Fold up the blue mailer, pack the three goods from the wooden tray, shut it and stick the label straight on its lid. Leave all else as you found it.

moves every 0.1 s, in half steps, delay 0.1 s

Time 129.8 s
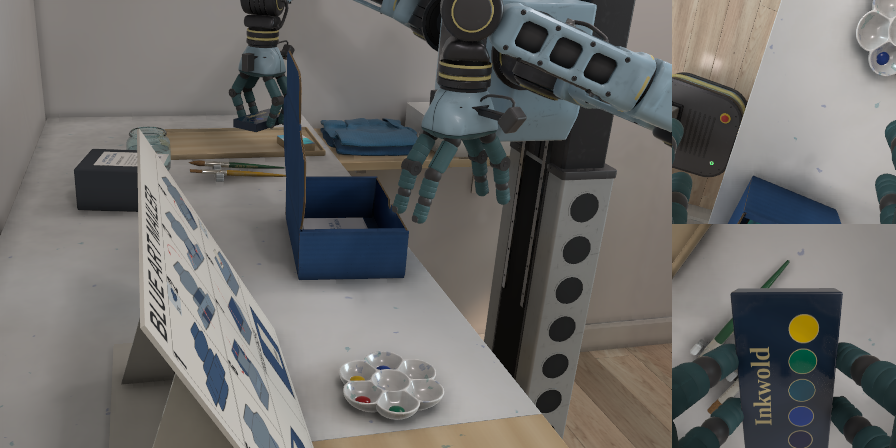C523 R472593603501600500584499446049t519469630i519534631m481534631r481469631e502528674 L543580462502600498417501445112t518566631i519434631m481434631r481567631e615551462

B456505500
B450506500
B451506500
B459505500
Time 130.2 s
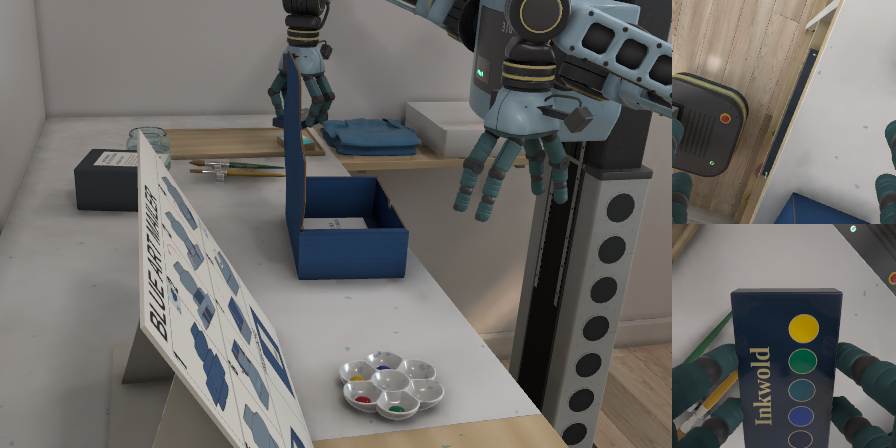C523 R492592605500600500584500446049t519469630i519534631m481534631r481469631e517528676 L563579465501600497417500445112t518566631i519434631m481434631r481567631e630551465

B473504500
hold
hold
hold
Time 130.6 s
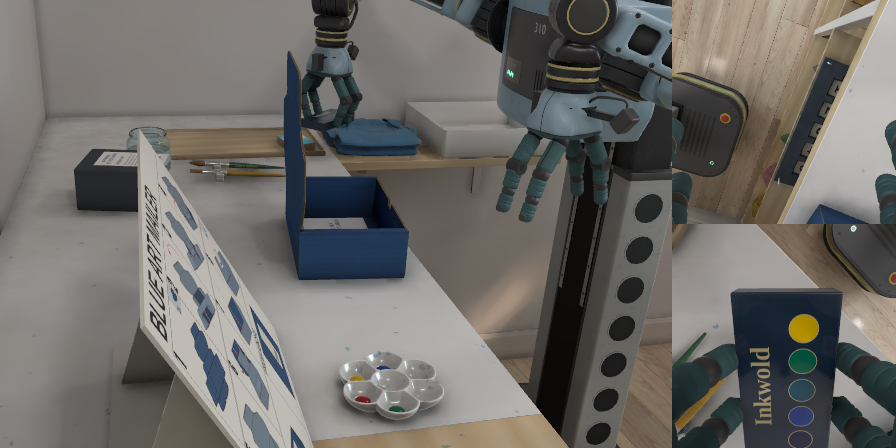C523 R502592606500600500584500446049t519469630i519534631m481534631r481469631e529528677 L572579465501600498417500445112t518566631i519434631m481434631r481567631e642551465

hold
hold
hold
R504498502
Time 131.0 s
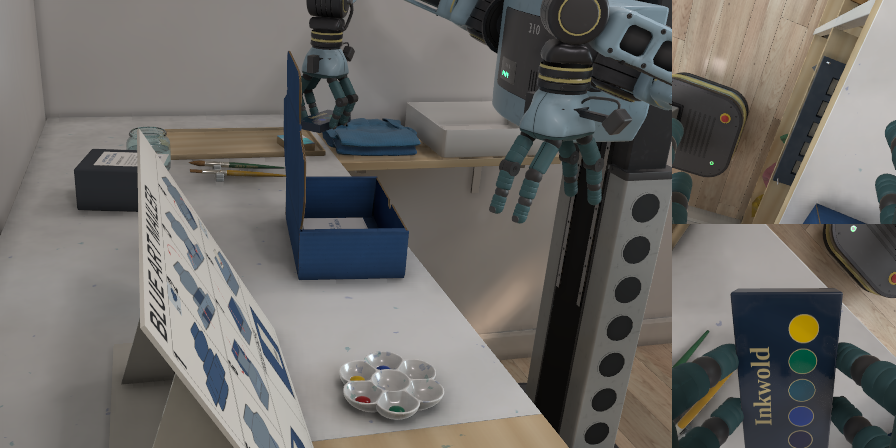C523 R501593606500600500584500446049t519469630i519534631m481534631r481469631e529528677 L571579465502600498417500445112t518566631i519434631m481434631r481567631e642551465

hold
hold
hold
hold
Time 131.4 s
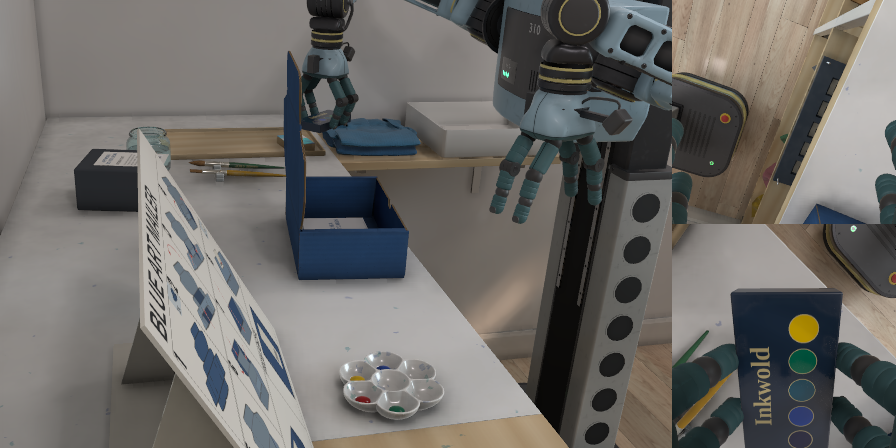C523 R501593606500600500584500446049t519469630i519534631m481534631r481469631e529528677 L571579465502600498417500445112t518566631i519434631m481434631r481567631e642551465

R507498479500510500500
R510498451500520500500
R515498415500534500500
R519498388500544500500
